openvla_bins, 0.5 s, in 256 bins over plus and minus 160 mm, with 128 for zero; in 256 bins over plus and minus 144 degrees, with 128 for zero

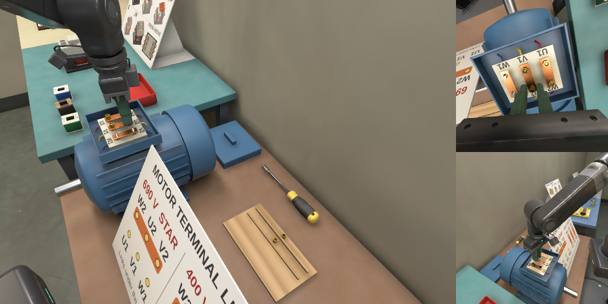R -229 -81 611, -1 71 70, -31 -67 68, 16. Base. Camera 629, 1 -71 -70

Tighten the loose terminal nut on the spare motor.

128 128 127 129 88 89 38 128 128 128
